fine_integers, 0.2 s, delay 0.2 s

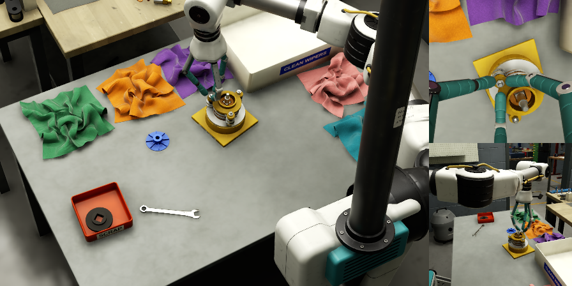R 673 -76 97, -7 -7 -100, -56 -82 10, 15, tips 0 -14 199, 13 7 199, -12 7 199. Base. Camera -283 482 1468, 49 -30 -82, -45 -89 6
67260,-7629,9661,29149,-9041,-638,1543,0,-1386,19928,1262,711,19947,-1207,709,19930,0,0,0

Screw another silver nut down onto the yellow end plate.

67236,-7657,9694,30058,6789,-1247,1572,0,-1373,19921,1297,721,19964,-1192,710,19934,-2,10,1
